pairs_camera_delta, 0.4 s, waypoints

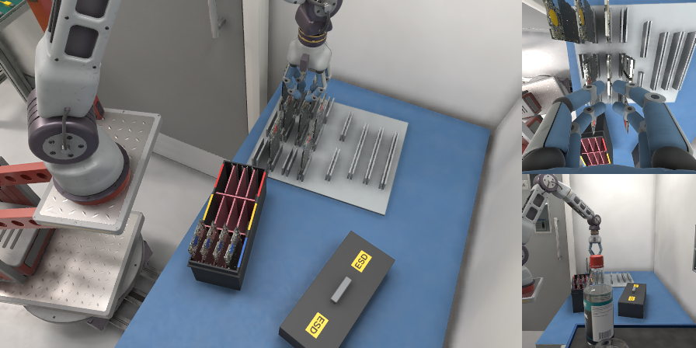R 107 -201 979, 0 55 84, 93 30 -20, 9, tips 18 -12 147, 18 13 146, -18 13 147, -18 -13 147. Base. Camera 916, 0 -54 -84

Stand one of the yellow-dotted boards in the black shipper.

position x=+5 y=-2 z=+19 rotation rx=+0.2 ry=+0.1 rz=-0.1 grip=+1 thumb thumb_x=+0 thumb_y=+1 thumb_z=+0 index index_x=+0 index_y=+0 index_z=+0 middle middle_x=+0 middle_y=+0 middle_z=+0 ring ring_x=+0 ring_y=+0 ring_z=+0
